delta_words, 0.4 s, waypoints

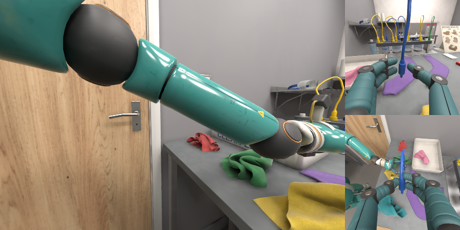R 493 -188 121, -42 71 56, 81 0 59, 6, tips 0 -14 144, 12 9 146, -12 11 146. L 396 85 263, 96 7 28, 27 7 -96, 20, tips 0 19 144, 12 -18 146, -12 -18 146. Base. Camera 244, 0 14 99, 100 0 0

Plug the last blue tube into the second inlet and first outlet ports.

R right 1 near 1 close 6t500525486i500480490m500480490 L left 2 away 2 close 3t500498501i500501500m500501500 B500500500
